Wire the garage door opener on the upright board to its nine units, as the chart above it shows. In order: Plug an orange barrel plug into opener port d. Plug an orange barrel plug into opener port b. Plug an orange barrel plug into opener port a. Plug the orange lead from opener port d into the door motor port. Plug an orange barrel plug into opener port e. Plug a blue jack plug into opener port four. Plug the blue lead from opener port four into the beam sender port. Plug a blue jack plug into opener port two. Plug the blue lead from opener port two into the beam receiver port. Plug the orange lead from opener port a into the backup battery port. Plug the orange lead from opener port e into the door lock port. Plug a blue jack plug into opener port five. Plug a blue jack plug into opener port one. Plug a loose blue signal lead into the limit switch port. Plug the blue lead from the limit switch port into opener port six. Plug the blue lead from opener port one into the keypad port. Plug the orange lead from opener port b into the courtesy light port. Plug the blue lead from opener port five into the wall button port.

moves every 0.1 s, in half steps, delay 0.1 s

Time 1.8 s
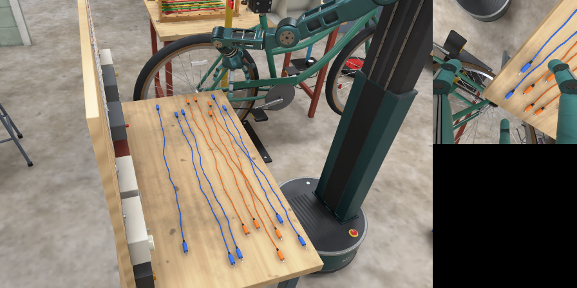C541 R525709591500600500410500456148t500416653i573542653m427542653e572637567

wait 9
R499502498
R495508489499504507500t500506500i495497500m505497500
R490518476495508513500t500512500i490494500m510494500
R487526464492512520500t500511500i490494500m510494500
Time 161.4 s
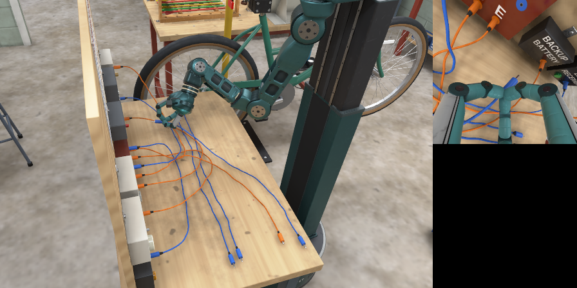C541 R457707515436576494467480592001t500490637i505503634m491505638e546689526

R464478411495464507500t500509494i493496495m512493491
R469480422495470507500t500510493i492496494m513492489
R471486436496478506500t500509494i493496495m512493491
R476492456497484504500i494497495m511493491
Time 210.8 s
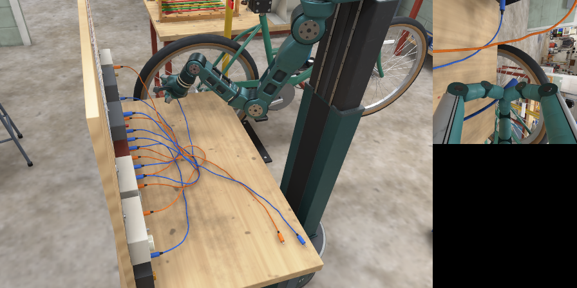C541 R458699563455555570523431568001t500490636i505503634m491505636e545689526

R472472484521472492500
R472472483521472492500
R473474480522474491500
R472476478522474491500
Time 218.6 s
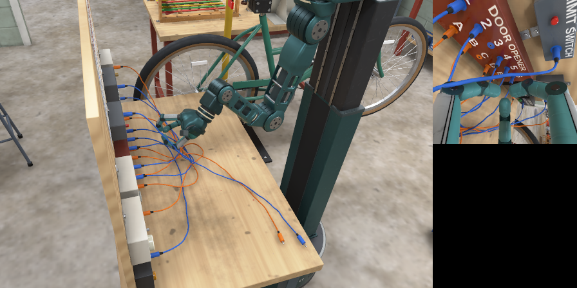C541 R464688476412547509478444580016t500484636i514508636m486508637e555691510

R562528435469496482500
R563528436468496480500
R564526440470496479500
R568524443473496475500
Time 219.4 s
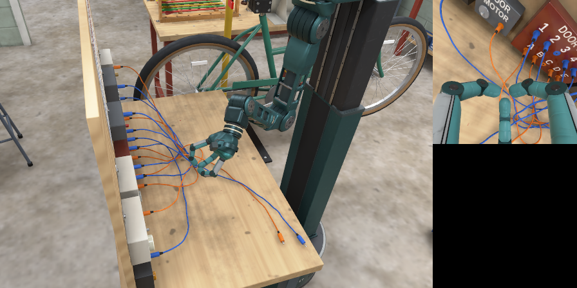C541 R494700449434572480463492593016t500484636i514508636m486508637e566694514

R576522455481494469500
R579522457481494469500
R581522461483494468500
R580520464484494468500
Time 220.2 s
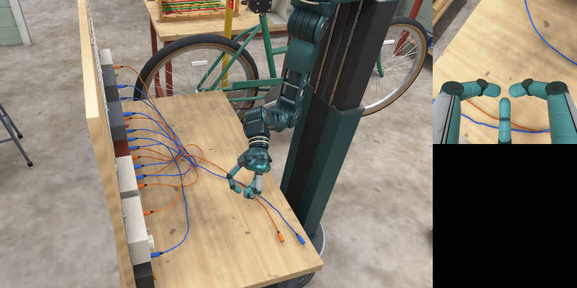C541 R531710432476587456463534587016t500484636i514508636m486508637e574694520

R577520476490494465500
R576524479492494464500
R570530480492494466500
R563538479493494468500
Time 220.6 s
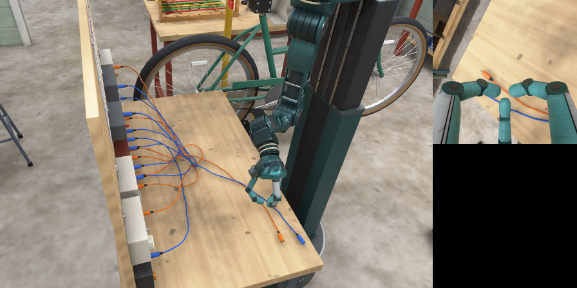C541 R549715426501587450471548583016t500484636i514508636m486508637e576694523

R540542481495498476500
R517538485497500488500
R503524492498500496500
R499510498
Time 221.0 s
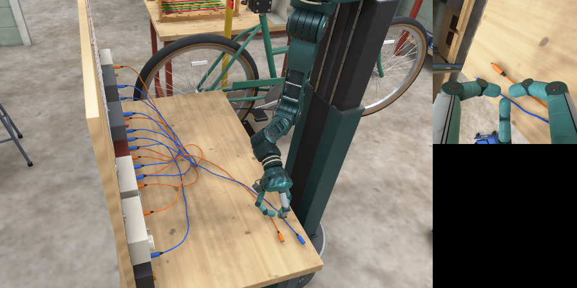C541 R557723423515584448477554581016t500484636i514508636m486508637e576694524

hold
hold
R502508477500502500500
R506520457500504500500
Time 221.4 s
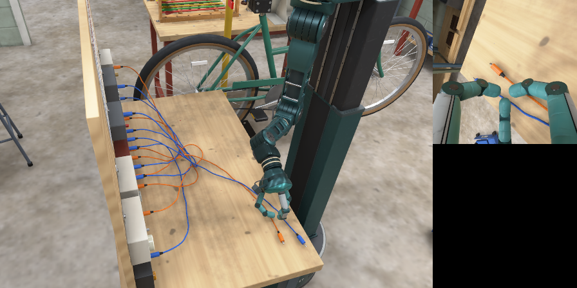C541 R557724422515584448477554581016t500484636i514508636m486508637e576694524

R506526457500504500500
R504526467500504500500
R502524481
R501520493t500503500i498499500m503498499
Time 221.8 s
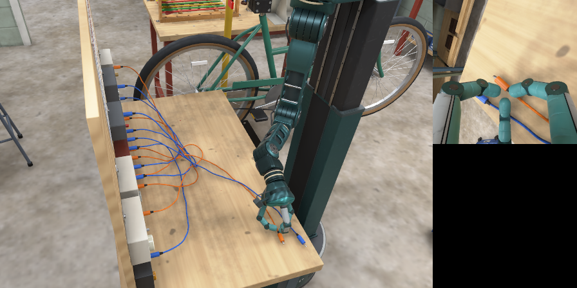C541 R558730413513584448479554582016t500484636i514508636m486508637e574694519

R499514498t500505500i496498500m505497499
R500508500
R500504500t500504500i496498500m504498500
R500504500500502500500t500499500i498499500m499500500
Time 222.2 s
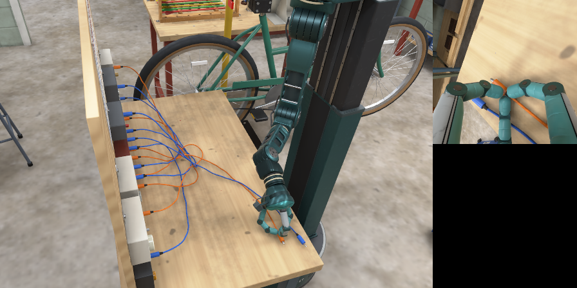C541 R558732413513584447479554581008t500488636i511506636m489506637e573694518

Rt500502498i496498496m505497496
R501506502
Rt500503498i495497496
R501502502t500503500m506496496
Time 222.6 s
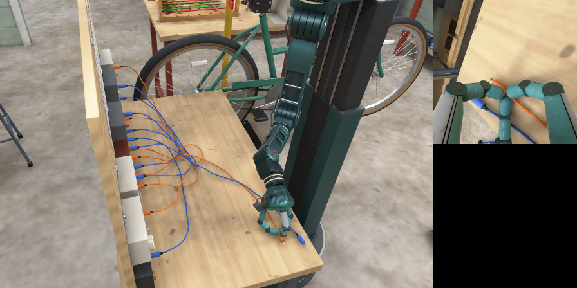C541 R558732413513584447480555581007t500489635i511506636m490506636e574694518

R501498502i494496496m507496495
R499490503t500502500i493496495m508496494
R498482505t500502500i492496494m509495493
R497474508t500502499i491495493
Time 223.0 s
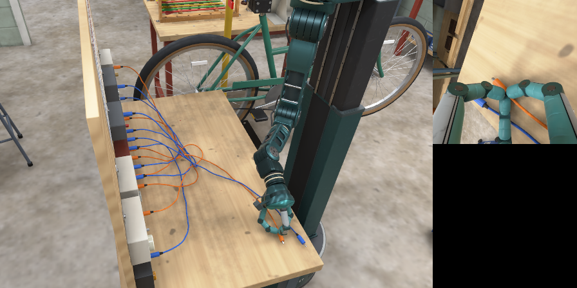C541 R558731413513584447480554582005t500491635i510506636m490506637e574694519

R497466512t500503499m509495493
R495462513t500505497i490495493m510494493
R497466512t500506496m510494492
R498476510i489494492m511494491
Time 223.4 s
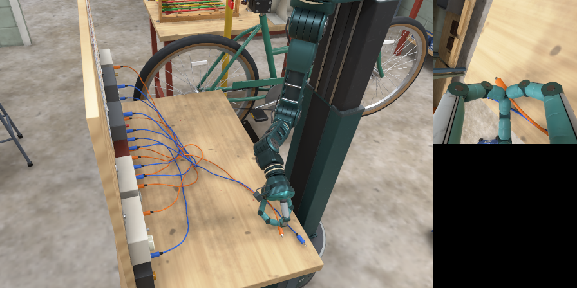C541 R557724416513584447480554582002t500493634i509505636m491505636e574694520

R500488504t500505497i489493491m512493491
R500496500i488493491
Rt500505497i487493490m513493490
hold
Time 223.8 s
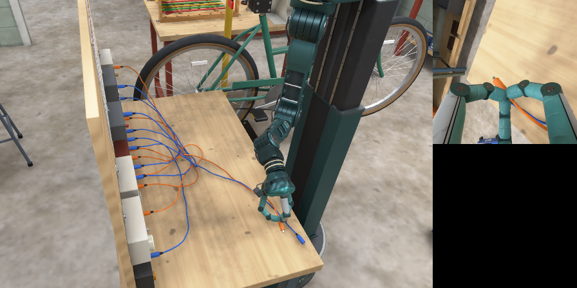C541 R557721417513584447480554582001t500494633i509505636m491505636e574694520

Rt500506497m513492489
R498498501
R493490499492506497500
R487480495486512494500
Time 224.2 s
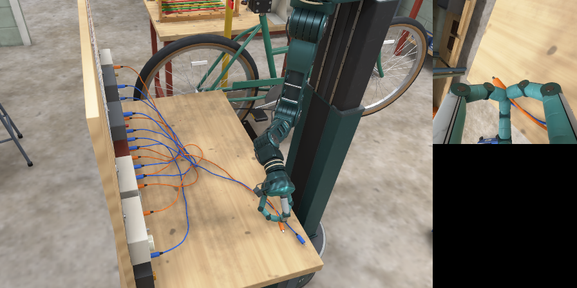C541 R557721417513584447481555581001t500494633i509505637m491505637e574694520

R478476495480518490500
R470472492477522489500
R462472490477526489500
R456472488477526489500
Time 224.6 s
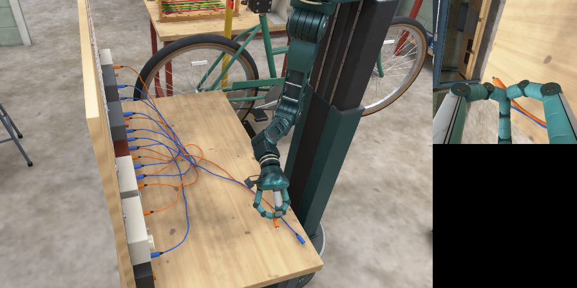C541 R551715415510573433497568574001t500494634i509505637m491505637e576694523

R453472485477526489500
R450470484477528489500
R447470483477528489500
R445468482477528489500
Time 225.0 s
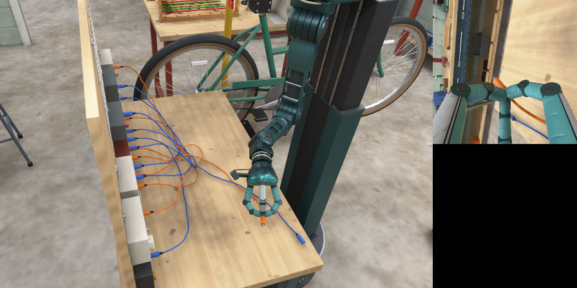C541 R540708411501560420518579559001t500494634i509505637m491505637e577694524

R442468481479528488500
R439468480480530487500
R437468479480530487500
R439468479480528487500
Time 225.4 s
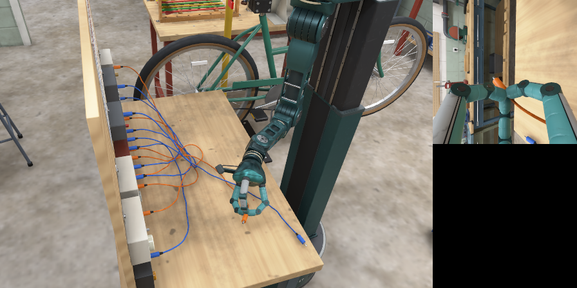C541 R527700406488547413537584540001t500494634i509505637m491505637e575694521

R437468479481530485500
R436468478483530484500
R436468478485528483500
R435468476485528483500
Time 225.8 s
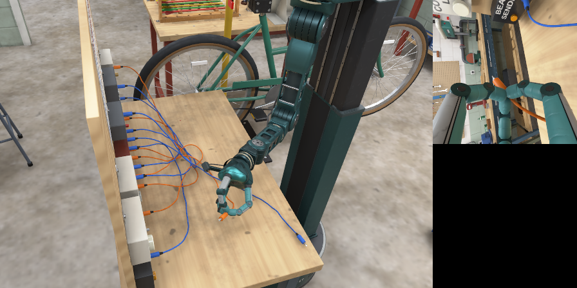C541 R512693401474537411553582519001t500494634i509505637m491505637e570694514

R435470476487530482500
R436470478488530479500
R434472479489528477500
R434472479490526476500
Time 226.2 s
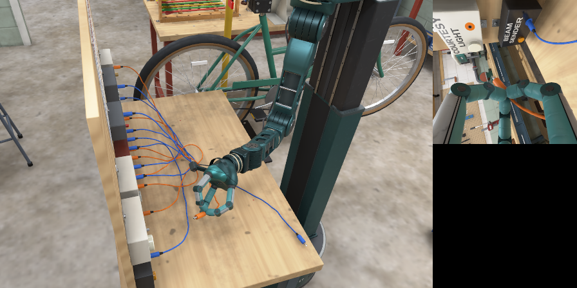C541 R497687396461534415568574498001t500494634i509505637m491505637e565692503

R437476479492526475500
R439478480494526474500
R444480480496524473500
R448484480497522475500
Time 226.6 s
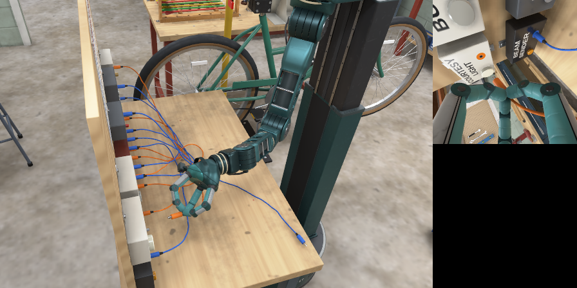C541 R483682392452538421579558480001t500494634i509505637m491505637e558687491

R457490485499518479500
R469496491501512484500
R485498496
hold
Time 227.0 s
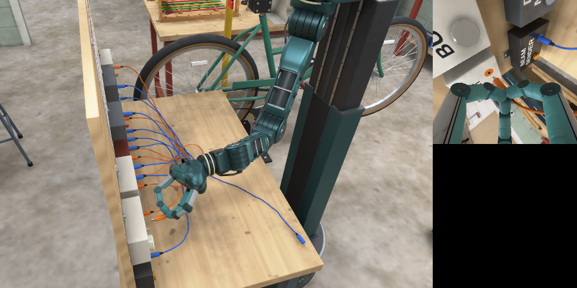C541 R475680389449545426583546470001t500494634i509505637m491505637e551681481

R501500502
hold
hold
hold
R490500498498504501500
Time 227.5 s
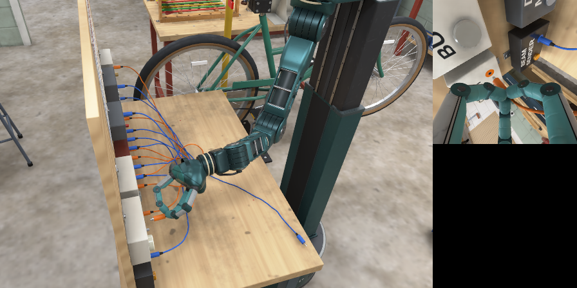C541 R475680389449545427583547471001t500494634i509505637m491505637e551680481

R483500497499508503500
R486500494
R493500490
R495500489
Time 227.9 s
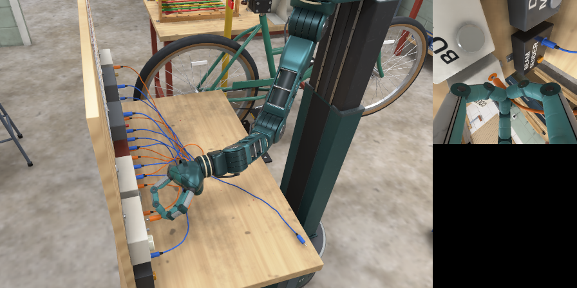C541 R472680388446544428582547467001t500494634i509505637m491505637e550679479

R496500491
R494500492
R491500495
R485500496
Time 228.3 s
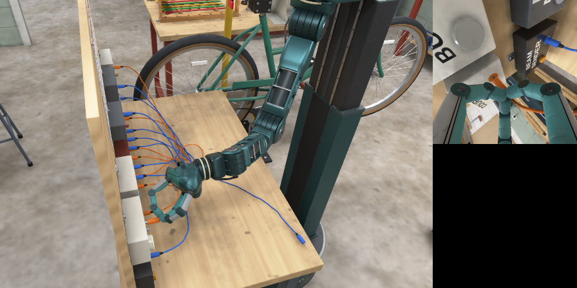C541 R471680386446544428582547468001t500494633i509505637m491505637e549678477

R480500496
R475500494
R471500494
hold
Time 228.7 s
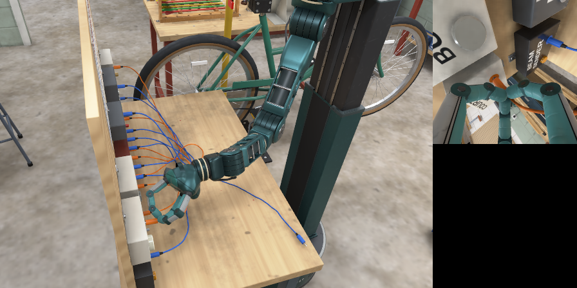C541 R470680385446544428582547468001t500495633i509505636m491505637e548676476

hold
R488502499
R496502502
R504502503
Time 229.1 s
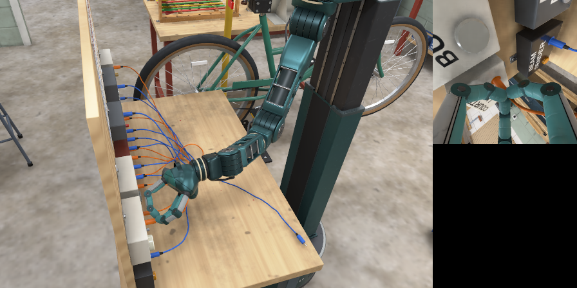C541 R469680385446544428582548468001t500495633i509505636m491505637e548676476

R509502505
hold
hold
R507498501i486492488m514492488
